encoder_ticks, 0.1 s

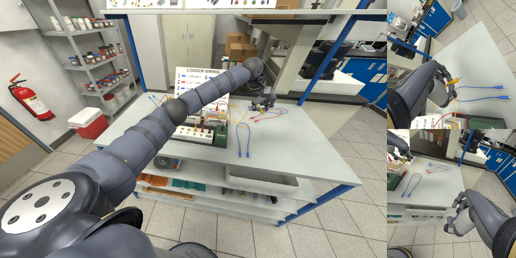R joints 53 64 -18 114 80 -90 43, 499 -300 300, 0 35 -94, 100 0 0, 15, tips 17 26 106, 17 68 108, 6 44 74, -9 40 66, -22 39 60. L joints 83 13 -58 59 68 -73 -15, 707 39 230, 11 8 -99, -62 78 -1, 0, tips 17 -36 105, 19 -56 107, 6 -45 63, -10 -42 56, -22 -41 51. Torso joints 712. Base. Head 31 42. Camera 122 43 570, 64 38 -67, 52 -86 0
2653,2777,1839,3346,2959,1025,2539,15,17,26,106,17,68,108,6,44,74,-9,40,66,-22,39,60,2988,2201,1383,2720,2826,1219,1881,0,17,-36,105,19,-56,107,6,-45,63,-10,-42,56,-22,-41,51,712,0,0,2048,2402,2527

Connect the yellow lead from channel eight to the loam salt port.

2653,2777,1839,3346,2959,1025,2539,15,17,26,107,18,68,108,7,44,74,-9,41,65,-21,39,60,2982,2262,1416,2732,2869,1216,1737,0,20,-53,96,22,-40,96,6,-45,63,-11,-42,57,-21,-41,52,712,0,0,2048,2401,2527
